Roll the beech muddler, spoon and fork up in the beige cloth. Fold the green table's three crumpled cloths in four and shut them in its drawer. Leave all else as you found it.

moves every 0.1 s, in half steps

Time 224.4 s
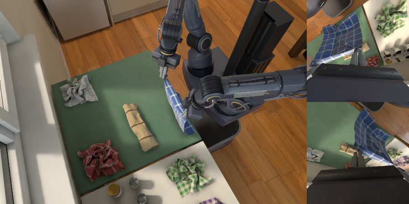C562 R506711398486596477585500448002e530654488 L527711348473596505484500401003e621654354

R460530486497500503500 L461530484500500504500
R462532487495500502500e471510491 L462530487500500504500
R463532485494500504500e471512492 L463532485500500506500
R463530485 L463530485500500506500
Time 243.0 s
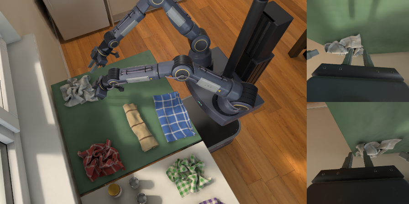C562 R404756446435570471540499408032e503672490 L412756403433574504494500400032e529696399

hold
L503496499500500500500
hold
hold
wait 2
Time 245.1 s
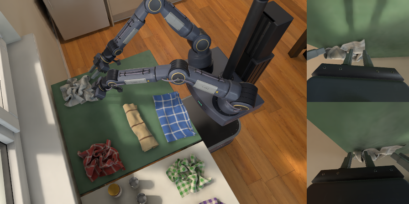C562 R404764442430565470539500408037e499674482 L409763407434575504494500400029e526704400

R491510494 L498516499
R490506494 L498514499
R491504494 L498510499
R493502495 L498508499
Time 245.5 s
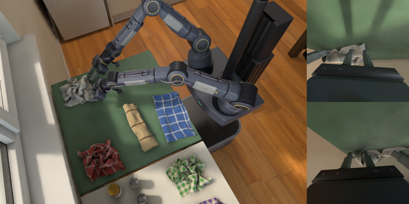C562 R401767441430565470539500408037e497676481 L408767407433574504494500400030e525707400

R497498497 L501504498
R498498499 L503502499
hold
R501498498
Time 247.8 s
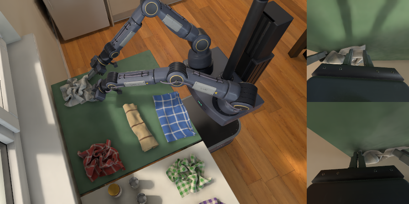C562 R399767440430564469540500408003e495678482 L408768407433574504494500400030e524708400

R503498499
hold
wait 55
L503502499
L503504499
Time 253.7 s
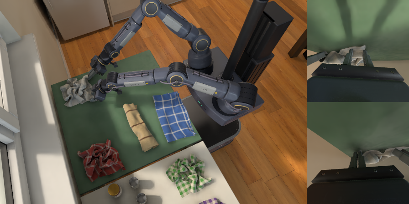C562 R399767440430564469540500408003e495678482 L408768407433574504494500400030e524709400

L503504499
L503506499
hold
L505506498501500498495
hold
L503506497501500498495
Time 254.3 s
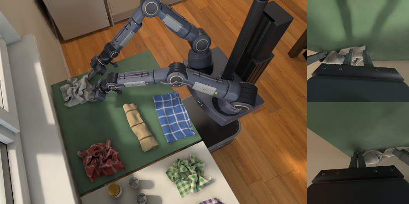C562 R399768440430564469540500408003e495678482 L408768407433574504494500400030e524709400

hold
L504508500
hold
L505506498498500499495
hold
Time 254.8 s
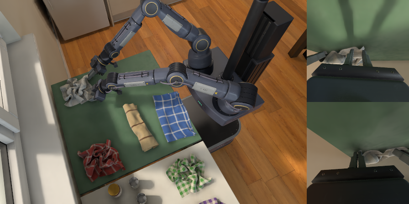C562 R399767440430564469540500408003e495678482 L408768407433574504494500400025e524709400

hold
hold
hold
L505508498
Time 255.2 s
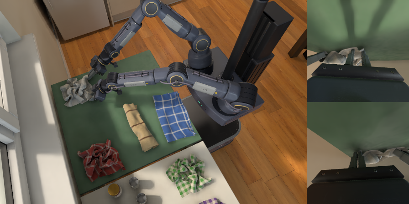C562 R399767440430564469540500408003e495678482 L408768407433574504494500400021e524709400

L505508498501500498496
hold
L503506497
hold
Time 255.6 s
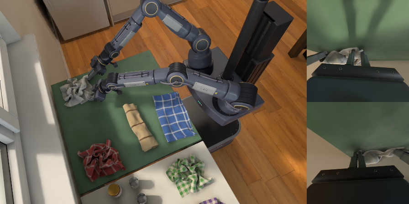C562 R399767440430564469540500408003e495678482 L408768407433574504494500400017e524709400

L503508497499500497495
hold
hold
hold
L505508498500500500496
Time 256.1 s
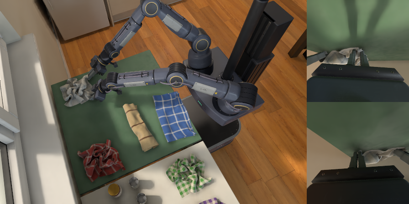C562 R399767440430564469540500408003e495678482 L408768407433574504494500400013e524709400

hold
hold
hold
L505506498499498497497
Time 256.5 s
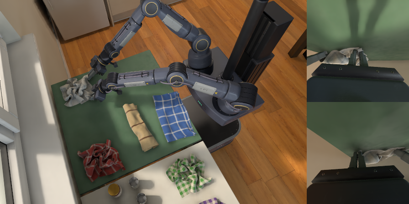C562 R399767440430564469540500408003e495678482 L408768407432574504494500400009e524709400

hold
L504506500501500498500
hold
L505508498
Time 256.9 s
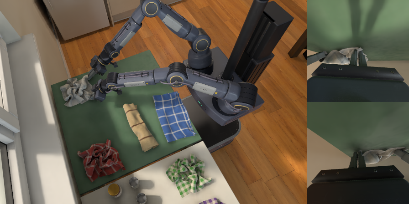C562 R399767440430564469540500408003e495678482 L408768407433574504494500400004e524709400

hold
hold
hold
L504506500
hold
hold
L505508498
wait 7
L504506500
hold
L504508500
hold
hold
hold
hold
hold
L505506498
hold
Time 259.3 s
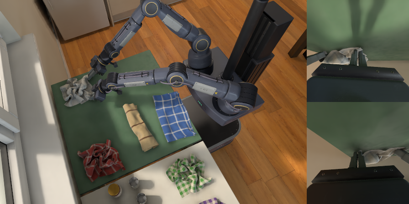C562 R399767440430564469540500408003e495678482 L408768407433574504494500400004e524709400

hold
L504508500
hold
hold
L504506500
hold
hold
hold
L504508500
hold
hold
hold
L504506500
hold
hold
hold
hold
L504508500
hold
hold
L504506500
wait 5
L505508498
hold
hold
L504506500
hold
hold
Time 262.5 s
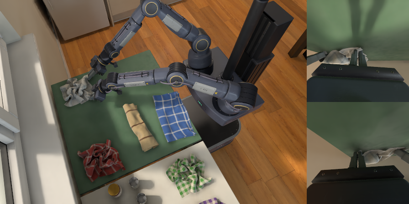C562 R399767440430564469540500408003e495678482 L408768407433574504494500400004e524709400

R503494499 L505504498
R503490499501498498500 L507498499
R503484499502494496500 L509490499
R503478503502492494500 L510478502498500499495
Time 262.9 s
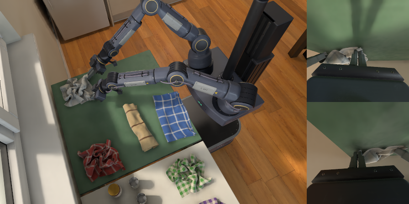C562 R399765440432566468542500409003e495679485 L408767407433574504494500400003e524708400

R505468504503490493500e504514558 L513466501
R507462503506486491500e506516561 L517460500501500498500
R509456504506484490500e505516556 L520456499
R512456503506482490500 L520454499
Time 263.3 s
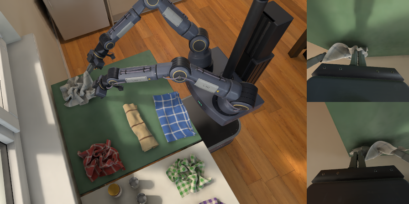C562 R400757441440572464552500414003e497681497 L411759407434575504494500400002e527701401

R514454503506480490500 L522454500
R514454503506476490500 L523452501500502500500
R516454504509474489500 L526450500
R519452506509472489500 L526450500500502500500
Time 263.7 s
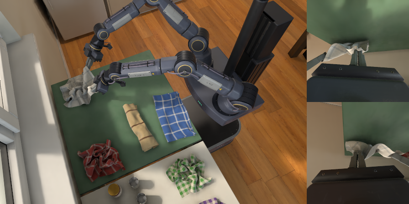C562 R403748443453578459566501425003e497683503 L416749407434575505493500400002e532691401

R524450505509470489500 L529450499500504500500
R526452506511470489500 L530450499
R527450507510470491500 L532448500500504500500
R529448508510468491500 L535448499
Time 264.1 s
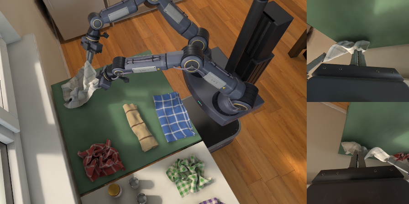C562 R407739444466584457579500439003e498683503 L421740408434575506491500400002e537682400

R531448508512468492500 L536448502500504500500
R533450509512470492500 L539448501
R535448510513470495500 L542448502498504499500
R539448511513470495500 L544446503499504497500
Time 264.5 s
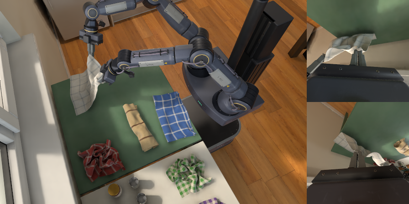C562 R414727447482589459592501462003e497682501 L430728408434575508488499401002e545673400

R542446513513470495500 L549444503500504494500
R546444514512470496500 L553444502499502493500
R552444517512470496500 L558444506499502491500
R555446518512470496500 L560446507497504490500
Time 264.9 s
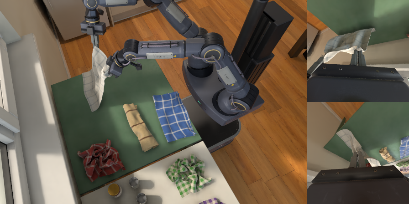C562 R424715451494593465599500483003e499679499 L441716410439579509486500401002e554665399

R557448519514470497500 L562446506498504488500e540476503
R559450520513472499500 L565450509498502488500
R561452520513472499500 L566452512498502488500
R563456521513474499500 L569456511496502488500
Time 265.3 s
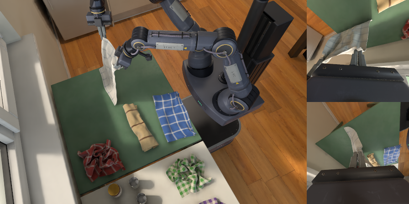C562 R436705456501596473600500505003e504673498 L455705412446584509484500401002e564659399

R564460522511476500500e535476514 L569460511496500488500
R568462524511478500500e542474519 L573462512498500488500
R574464526513480501500e552468517 L578462517498500488500
R578464525512480503500 L582464516499500487500
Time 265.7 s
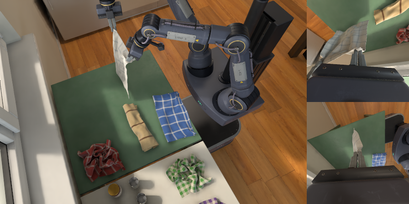C562 R451697461503598482598501521003e514666502 L470697416453588508484500401002e574654399

R580466526510480502500 L583468519497500486500
R581470529510482502500 L583470519497500486500
R579476528508486501500 L582476522497500486500
R576484527506490500500 L577484523498500488500
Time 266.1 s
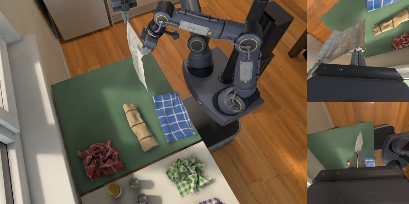C562 R467692468503599489595501532003e532658504 L487692421462592506484500401002e583651398

R571490527504492500500 L573490523498500488500
R567492525504494502500 L569494522498500488500
R566494525502496501500 L564494522498500488500
R562496523502496501500 L563496521497500490500e529496503
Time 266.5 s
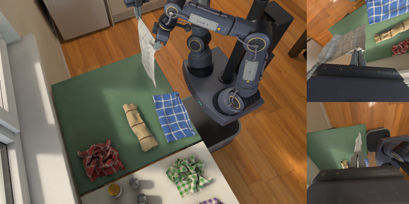C562 R481691474503600491593501536003e551651498 L501691426469595505484500401002e591649397

R551498519 L551496519499502493500
R541496515 L541498515499502493500
R527498509 L527500509
R517498505 L517500505
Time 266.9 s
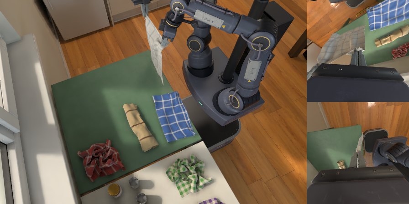C562 R488691477503600491593501537003e562649491 L509691430473596504483500401002e595649397

R510498502 L510498502
hold
hold
hold
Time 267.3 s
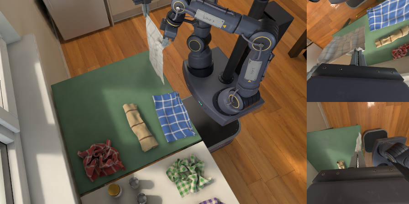C562 R489691477503600491593501537003e563649491 L509690430473596504483500401002e595648397

hold
hold
hold
hold
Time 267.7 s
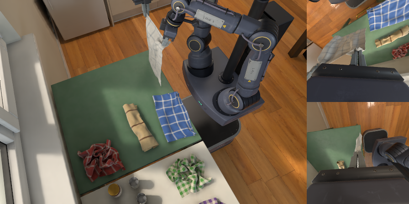C562 R489690477503600492593501537003e563649491 L509690430473596504483500401002e595648397

hold
hold
hold
hold
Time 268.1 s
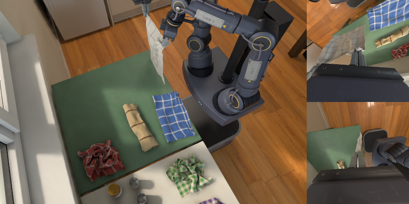C562 R489691477503600492593501537003e563649491 L509690430473596504483500401002e595648397

hold
hold
hold
hold
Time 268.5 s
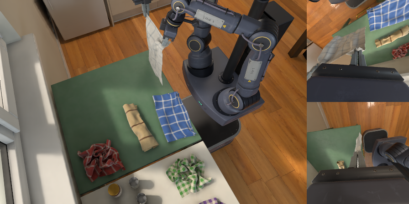C562 R489691477503600492593501537003e563649491 L509690430473596504483500401002e595648397

hold
hold
hold
hold
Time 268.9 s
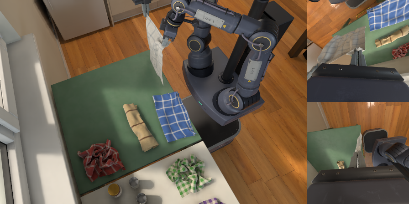C562 R489691477503600492593501537003e563649491 L509690430473596504483500401002e595648397

hold
hold
hold
hold
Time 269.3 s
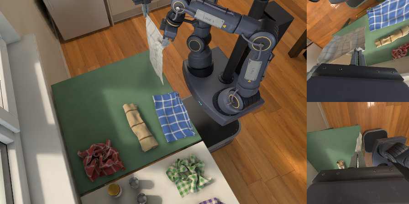C562 R489691477503600492593501537003e563649491 L509690430473596504483500401002e595648397

hold
hold
hold
hold
R501498498 L505500498501498498500
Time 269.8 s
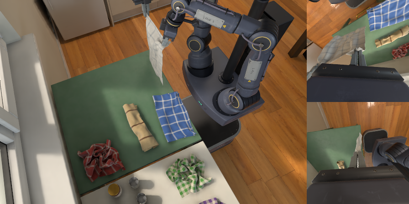C562 R489690477503600492593501537003e563649491 L509690430473596504483500401002e595648397

L509504499
R499500497 L515508500499496497500
R500500496 L521512502498494495500
R498504495 L523516501499492493500
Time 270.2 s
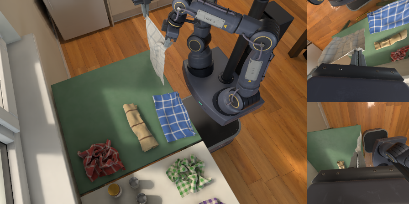C562 R488691477503600492593501537003e563649491 L512693430476597503487500401002e596648397

R496506494501500498500 L522520500500492494500
R492508493 L519522497500494496500
R492510493 L514524497499494497500
R491512494 L510526497499496497500
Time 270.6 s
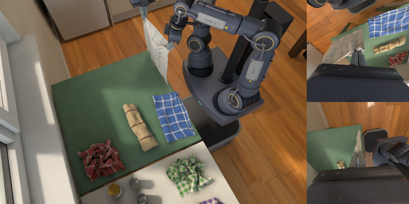C562 R487693476504600492593499537003e560649493 L515697430479598502492500400002e598648396

R489516495 L504528495
R487522495 L495528491499500502500
R487528495 L487530488
R485530494 L480532485500500504500
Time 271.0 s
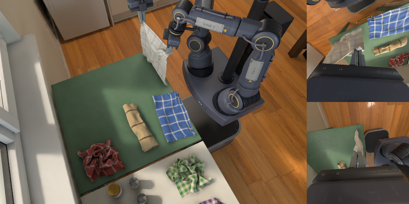C562 R483698474504600492593499537003e558650494 L513704429478598502493500400002e598648396

R481532492 L474532485500500504500
R480532492 L470532483500502504500
R478528491 L467528485500502504500e486504514
R472526489 L464528481500502504500e481504514
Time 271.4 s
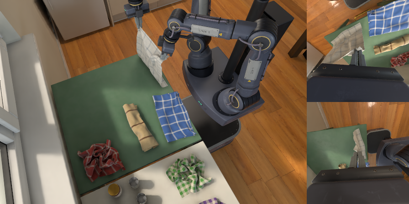C562 R479705472504600492593499537003e553651497 L506711426475597503492501400002e595649397

R469526487 L460528482498504504500
R469526487 L458528481498504504500
R469526487 L459528479500504504500
R467528486 L459528479500504506500
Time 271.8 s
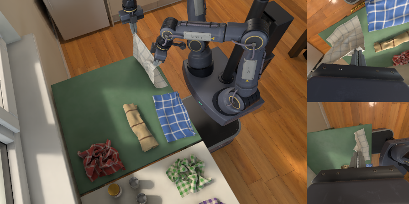C562 R472711470504600492593499537003e543654502 L498716422473596503490500401002e589650399

R469528487e454522522 L461528480
R470528488 L462530482500502504500
R470528488 L462530482502502505500
R469528485 L463530480500504504500
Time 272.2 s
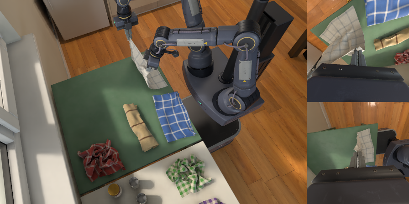C562 R464718466504600492593499537003e533658506 L489724418469595504488500401002e583652400

R469530487 L463530480500504504500
R470530488 L464530483
R470530488 L464532483500502504500
R469532487 L464534481
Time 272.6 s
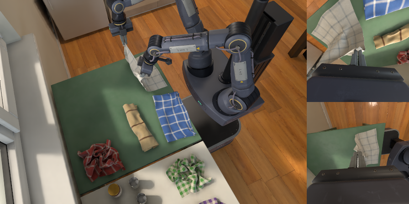C562 R457725463504600492593499537003e524663507 L480731415467594505486500401002e575654400

R471532486 L464534481500502504500
R471532486 L464534483
R470532488 L466534484499502502500
R472532489 L468534483498502504500
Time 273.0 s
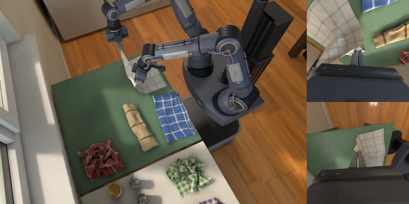C562 R450733460504600492593499537003e516668506 L473738411466594505485500401002e568657400

R474530489 L468532483500502504500
R479526489 L474530485501502503500
R484522491 L479524487
R491514496 L486516492499502502500
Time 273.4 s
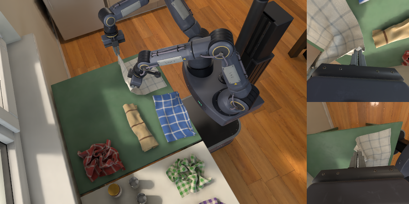C562 R446738458504600492593499537003e510672505 L467744409464593506484500401002e562660399

R494506498 L493508495
R498502499
L502500496
hold
hold
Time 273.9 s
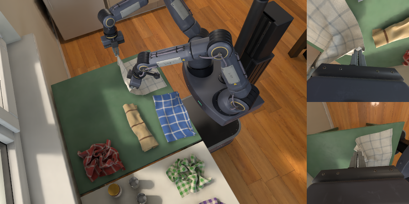C562 R445739458504600492593499537003e509673505 L466745408464593506484500401002e561661399

hold
R504498500501500503500 L506498500
R510496502498500504500 L510498502
R517496507495500507500e521492517 L519496506
R524498510494498509500 L529494509e521490511
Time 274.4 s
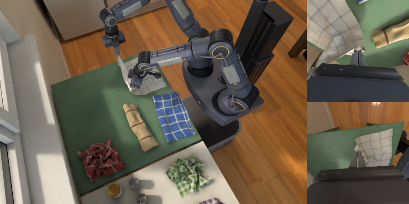C562 R446739459502600491593501537003e511671507 L467745409464593506484500401002e562660399

R531498513493498512500 L537494515499500502500
R536498513490498513500 L541498515
R540504514490498513500 L543504516
R539510516490496513500 L543508517
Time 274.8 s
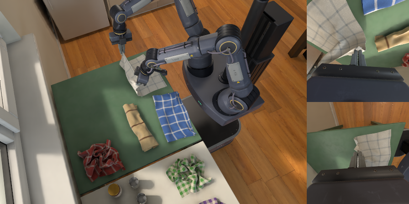C562 R452740461494599485592512538003e523665510 L475744412463593506484500401002e569657401

R538518518490496513500 L542514519
R540524518490496513500 L542520519
R538526518493496512500 L541524517
R537526515491496511500 L541524517
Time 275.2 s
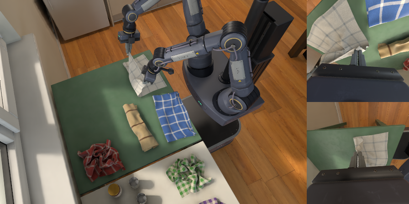C562 R461745466484596477589524539003e536659509 L484749417463593506484500401002e573655403

R535528514491496511500 L539524516
R534528516490496513500 L539522516
R534526516492496514500 L541522517
R535526514493496512500 L541522517
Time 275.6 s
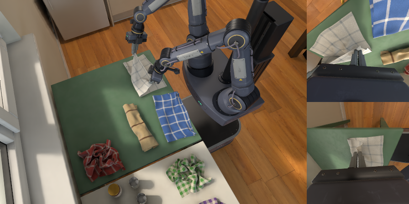C562 R468751470476592469585535540003e545654503 L492754421463593506484500401002e577655405

R533528514493496512500 L539524516
R531528515490494513500 L535524514
R531530515491494511500 L533526514
R529530514493494512500 L531526513
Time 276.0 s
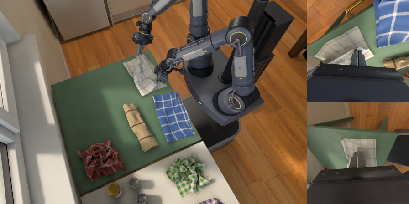C562 R474757472470588463580544540003e548652499 L499759425463593506484500401002e580655408

R526526511494496510500 L526522511
R520520508494496509500 L519518508
R513514505 L514512503
R507508503498498504500 L510506502
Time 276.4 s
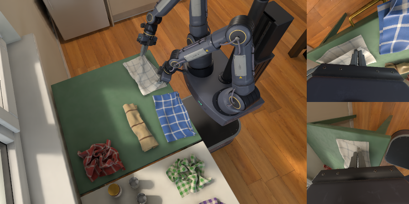C562 R478763475466584458576551540003e547652500 L503764427463593506484500401002e580655410

hold
L503500499
hold
hold
R502500501 L503500499
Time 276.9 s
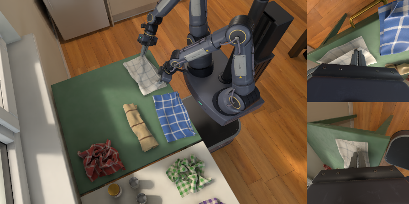C562 R478763475465584457576552540003e547653501 L504764427463593506484500401002e580655411

L504500500
R504502502 L506504500
R504502502500498500500 L508506501
R506504502 L510508502
